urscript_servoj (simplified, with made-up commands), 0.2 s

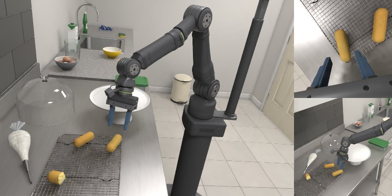R joints -38 33 79 11 54 143, 490 406 101, 11 29 -95, 93 -36 0, 53. Camera 485 1191 613, -11 -89 -44, -99 6 11
servoj([-0.6550, 0.5710, 1.3793, 0.1998, 0.9338, 2.4951])
rq_move(132)

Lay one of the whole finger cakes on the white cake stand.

servoj([-0.6592, 0.5867, 1.3742, 0.2003, 0.9231, 2.4967])
rq_move(146)
